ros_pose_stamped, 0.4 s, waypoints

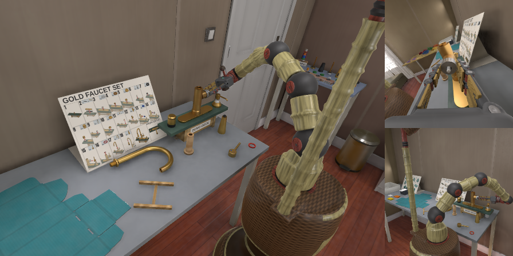R 636 -58 222, -10 98 -15, 93 4 -36, 41. Base. Camera -162 857 818, 57 -59 -57, -67 -74 9
pose: {position: {x: 0.6361, y: -0.0582, z: 0.2216}, orientation: {x: -0.605, y: -0.456, z: -0.340, w: 0.557}}
gripper: {position: 0.0414}
base: {forward: 0.0000, left: 0.0000, turn_left: 0.000}

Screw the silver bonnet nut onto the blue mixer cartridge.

pose: {position: {x: 0.6347, y: -0.0569, z: 0.2216}, orientation: {x: -0.630, y: -0.415, z: -0.293, w: 0.588}}
gripper: {position: 0.0320}
base: {forward: 0.0000, left: 0.0000, turn_left: 0.001}
